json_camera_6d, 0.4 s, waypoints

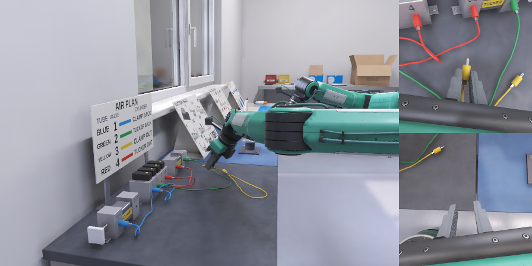R 329 -9 1305, -50 84 21, 6 -21 98, 28. L 38 117 1149, -44 74 51, 60 -18 78, 13. Camera 430, -1 -98 -21
{"right": {"position": [0.329, -0.009, 1.305], "rotation": [-0.865, -0.498, -0.056, 0.058, -0.211, 0.976], "gripper": 0.028}, "left": {"position": [0.038, 0.117, 1.149], "rotation": [-0.667, -0.649, 0.366, 0.601, -0.178, 0.779], "gripper": 0.013}}

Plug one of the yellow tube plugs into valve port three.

{"right": {"position": [0.329, -0.009, 1.305], "rotation": [-0.865, -0.498, -0.057, 0.058, -0.211, 0.976], "gripper": 0.028}, "left": {"position": [-0.058, 0.149, 1.081], "rotation": [-0.801, -0.592, 0.092, 0.256, -0.201, 0.945], "gripper": 0.000}}
